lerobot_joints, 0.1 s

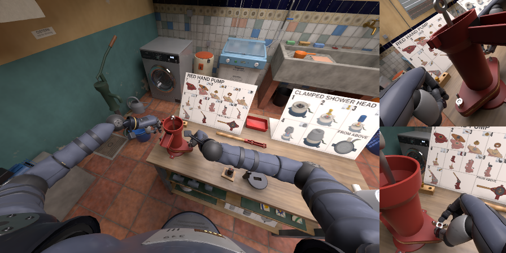R joints 47 27 -79 114 9 -74 112, 485 28 94, 14 51 -85, 96 -27 0, 4, tips 16 32 124, 16 57 126, 7 45 63, -10 43 57, -22 41 51. L joints 26 53 -37 98 87 -41 -30, 542 206 97, 13 -31 -94, -67 67 -31, 0, tips 21 -44 80, 18 -48 125, 6 -44 74, -10 -40 66, -22 -39 60. Torso joints 790. Base. Head 5 50. Camera 127 7 647, 64 5 -77, 8 -100 0
{"right_j1.pos": 47.0, "right_j2.pos": 27.4, "right_j3.pos": -79.5, "right_j4.pos": 114.3, "right_j5.pos": 8.9, "right_j6.pos": -73.6, "right_j7.pos": 112.2, "right_grip.pos": 5, "right_thumb_x.pos": 16.1, "right_thumb_y.pos": 31.9, "right_thumb_z.pos": 124.2, "right_index_x.pos": 15.8, "right_index_y.pos": 57.4, "right_index_z.pos": 125.6, "right_middle_x.pos": 6.8, "right_middle_y.pos": 45.1, "right_middle_z.pos": 63.3, "right_ring_x.pos": -10.4, "right_ring_y.pos": 42.9, "right_ring_z.pos": 56.5, "right_little_x.pos": -21.9, "right_little_y.pos": 41.4, "right_little_z.pos": 51.4, "left_j1.pos": 26.3, "left_j2.pos": 52.5, "left_j3.pos": -37.4, "left_j4.pos": 98.0, "left_j5.pos": 87.3, "left_j6.pos": -40.9, "left_j7.pos": -29.7, "left_grip.pos": 0, "left_thumb_x.pos": 20.8, "left_thumb_y.pos": -44.0, "left_thumb_z.pos": 80.5, "left_index_x.pos": 17.6, "left_index_y.pos": -47.7, "left_index_z.pos": 124.5, "left_middle_x.pos": 6.1, "left_middle_y.pos": -44.0, "left_middle_z.pos": 74.4, "left_ring_x.pos": -10.2, "left_ring_y.pos": -39.9, "left_ring_z.pos": 66.1, "left_little_x.pos": -22.0, "left_little_y.pos": -38.9, "left_little_z.pos": 60.1, "t1.pos": 790.3, "forward.pos": 0.0, "left.pos": 0.0, "turn_left.pos": 0.0, "pan.pos": 4.6, "tilt.pos": 49.9}

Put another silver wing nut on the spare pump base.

{"right_j1.pos": 45.9, "right_j2.pos": 27.4, "right_j3.pos": -80.0, "right_j4.pos": 113.2, "right_j5.pos": 7.7, "right_j6.pos": -71.7, "right_j7.pos": 112.6, "right_grip.pos": 0, "right_thumb_x.pos": 16.8, "right_thumb_y.pos": 37.3, "right_thumb_z.pos": 122.9, "right_index_x.pos": 16.8, "right_index_y.pos": 50.7, "right_index_z.pos": 123.6, "right_middle_x.pos": 6.8, "right_middle_y.pos": 45.0, "right_middle_z.pos": 64.3, "right_ring_x.pos": -10.2, "right_ring_y.pos": 42.9, "right_ring_z.pos": 56.6, "right_little_x.pos": -21.4, "right_little_y.pos": 41.1, "right_little_z.pos": 51.7, "left_j1.pos": 26.2, "left_j2.pos": 52.4, "left_j3.pos": -37.4, "left_j4.pos": 97.9, "left_j5.pos": 87.3, "left_j6.pos": -40.8, "left_j7.pos": -30.0, "left_grip.pos": 0, "left_thumb_x.pos": 21.5, "left_thumb_y.pos": -44.2, "left_thumb_z.pos": 80.8, "left_index_x.pos": 17.5, "left_index_y.pos": -47.2, "left_index_z.pos": 124.4, "left_middle_x.pos": 6.1, "left_middle_y.pos": -44.0, "left_middle_z.pos": 74.2, "left_ring_x.pos": -10.3, "left_ring_y.pos": -39.5, "left_ring_z.pos": 66.6, "left_little_x.pos": -21.9, "left_little_y.pos": -38.8, "left_little_z.pos": 60.4, "t1.pos": 791.0, "forward.pos": 0.0, "left.pos": 0.0, "turn_left.pos": 0.0, "pan.pos": 4.7, "tilt.pos": 49.9}
